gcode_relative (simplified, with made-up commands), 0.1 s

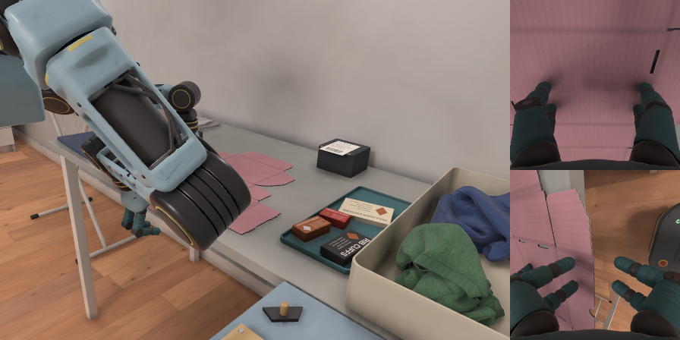R 323 -75 -7, 50 1 -87, -87 0 -50, 46, tips 19 -31 115, 19 31 115, -19 31 115, -19 -31 115. L 473 31 14, 1 0 -100, -1 100 0, 112, tips 18 68 131, 19 -68 130, -19 -68 131, -19 68 131. Base. Camera -69 -676 404, 70 61 -38, 67 -74 5

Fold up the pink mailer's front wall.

T1 G91 G1 X0.0 Y0.0 Z0.0 A0.0 B0.0 C0.0 S45.4
T2 G91 G1 X0.1 Y-0.1 Z9.2 A0.0 B0.0 C0.0 S105.1
T2 M100 (thumb) 0.0 -1.0 0.2
